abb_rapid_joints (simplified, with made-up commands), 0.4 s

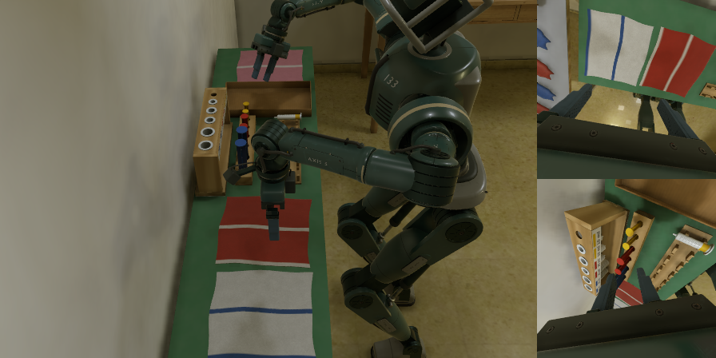R joints 85 80 -83 114 -80 61 -90, 456 -293 214, 35 42 -84, -75 -41 -52, 35. L joints -20 120 26 108 118 -85 28, 394 367 301, 0 0 -100, 0 -100 0, 110. Torso joints 346. Base. Camera 346 1184 1195, 5 -72 -69, -100 -3 -4
T_ROB_R: MoveAbsJ [84.9,80.0,-82.9,114.1,-80.2,60.8,-90.4], v10, fine, tool0;
T_ROB_R: g_MoveTo 34.9;
T_ROB_L: MoveAbsJ [-20.0,119.7,26.3,107.6,117.5,-85.0,28.3], v10, fine, tool0;
T_ROB_L: g_MoveTo 110.0;
Set_torso [346.1];
Set_base [0.0,0.0,0.0];

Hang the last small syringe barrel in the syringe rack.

T_ROB_R: MoveAbsJ [84.6,82.4,-83.2,120.4,-87.8,63.9,-98.5], v80, fine, tool0;
T_ROB_R: g_MoveTo 31.8;
